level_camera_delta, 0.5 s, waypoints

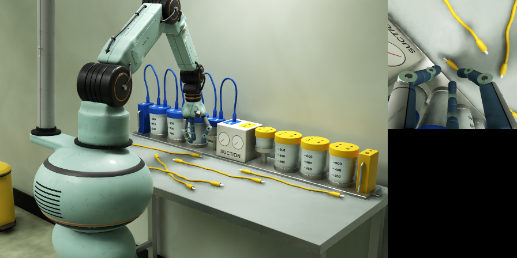R 6 598 2006, 4 100 -2, -94 5 33, 32, tips 0 -34 146, 16 10 147, -16 10 147. Base. Camera 676, 0 27 96, 100 0 0

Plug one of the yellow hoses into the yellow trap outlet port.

R499563505501518501501t500500500i501500500m500500500 B500500500
